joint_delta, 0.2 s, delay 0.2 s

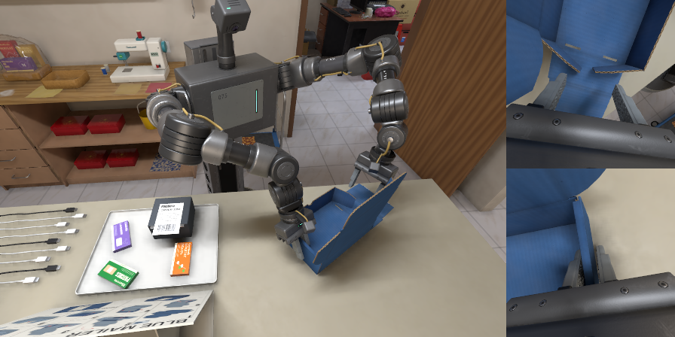R joints 108 8 -120 87 -55 -8 -18, 659 -71 873, 47 7 -88, 15 -99 0, 20. L joints 118 26 -125 87 -56 30 -106, 605 212 931, 4 -20 -98, -98 -18 0, 73. Torso joints 629. Base. Camera 905 -375 1544, -64 36 -68, 50 87 -1

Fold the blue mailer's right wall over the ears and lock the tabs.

R499500499501503494500488 L444498494499533455484511 B500500500
